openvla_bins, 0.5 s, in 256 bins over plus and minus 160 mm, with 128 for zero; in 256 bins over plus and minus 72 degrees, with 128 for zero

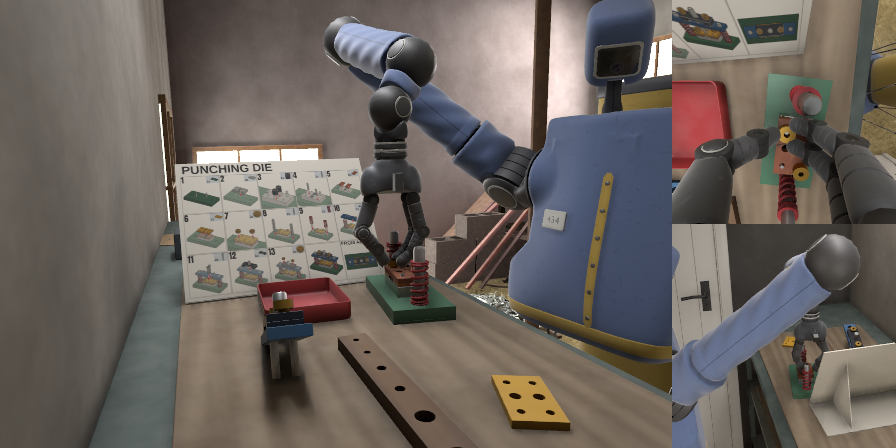R 102 58 852, 3 99 15, 98 -6 18, 8, tips 0 -16 174, 15 16 177, -15 15 176. Camera 281, -3 -99 -15

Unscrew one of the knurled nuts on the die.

128 125 127 128 116 126 27 128 108 137 128 147 135 128 145 134
